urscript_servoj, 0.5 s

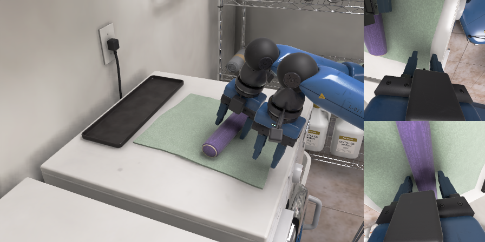R joints 6 0 113 -12 -100 -52, 468 -301 31, 20 -22 -95, 65 -70 30, 64. L joints -44 20 90 1 -99 -93, 446 -145 40, 13 -14 -98, -67 72 -19, 34. Torso joints 701. Base. Camera 773 442 560, -19 -82 -54, -97 25 -5
servoj([0.1045, 0.0054, 1.9727, -0.2027, -1.7461, -0.9075]) # right
rq_move(81) # right
servoj([-0.7737, 0.3493, 1.5676, 0.0107, -1.7215, -1.6175]) # left
rq_move(163) # left
set_torso([0.701])
set_base([0.000, 0.000, 0.0000])

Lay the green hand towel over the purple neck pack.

servoj([0.1011, -0.0373, 2.1856, -0.2081, -1.9194, -0.9399]) # right
rq_move(92) # right
servoj([-0.7744, 0.3489, 1.5686, 0.0100, -1.7222, -1.6159]) # left
set_base([0.000, 0.000, 0.0002])
